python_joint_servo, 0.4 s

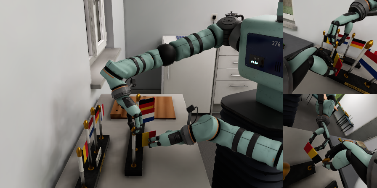R joints 75 25 -49 45 128 -96 -45, 582 -62 165, 0 -1 -100, -20 98 -1, 12, tips 12 25 104, 20 49 105, 5 50 105. L joints 41 28 -56 98 13 -45 130, 516 -43 116, 19 -83 -53, -98 -22 0, 14, tips 12 -26 105, 18 -52 105, 4 -52 105. Torso joints 273. Base. Camera 841 601 589, -37 -85 -38, -92 40 -1
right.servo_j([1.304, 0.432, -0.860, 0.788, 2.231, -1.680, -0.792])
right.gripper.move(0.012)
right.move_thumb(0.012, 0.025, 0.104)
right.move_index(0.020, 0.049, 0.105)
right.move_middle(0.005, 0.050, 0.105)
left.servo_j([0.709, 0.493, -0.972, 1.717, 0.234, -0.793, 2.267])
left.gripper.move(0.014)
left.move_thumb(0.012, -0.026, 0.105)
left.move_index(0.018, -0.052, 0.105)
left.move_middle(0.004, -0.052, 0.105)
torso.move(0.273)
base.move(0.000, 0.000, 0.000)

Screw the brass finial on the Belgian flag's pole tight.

right.servo_j([1.209, 0.653, -1.004, 1.313, 1.679, -1.132, 0.094])
right.gripper.move(0.000)
right.move_thumb(0.016, 0.053, 0.093)
right.move_index(0.018, 0.039, 0.100)
right.move_middle(0.005, 0.036, 0.099)
left.servo_j([0.709, 0.493, -0.972, 1.716, 0.235, -0.792, 2.267])
left.gripper.move(0.013)
left.move_thumb(0.013, -0.027, 0.105)
